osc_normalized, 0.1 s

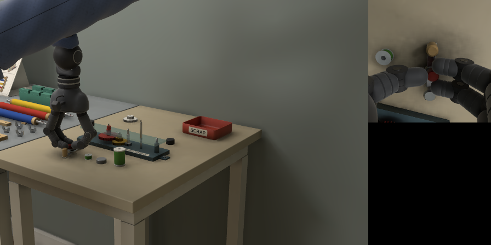R 553 -56 19, -1 0 -100, -39 92 1, 3, tips 0 -14 159, 15 12 160, -15 12 160. Base. Camera -244 -1187 506, 72 64 -29, 67 -74 2

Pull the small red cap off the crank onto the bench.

[0.001, 0.005, 0.048, 0.001, 0.001, 0.039, 1.00, 0.000, 0.000, 0.000, 0.000, 0.000, 0.000, 0.000, 0.000, 0.000, 0.000, 0.000, 0.000]
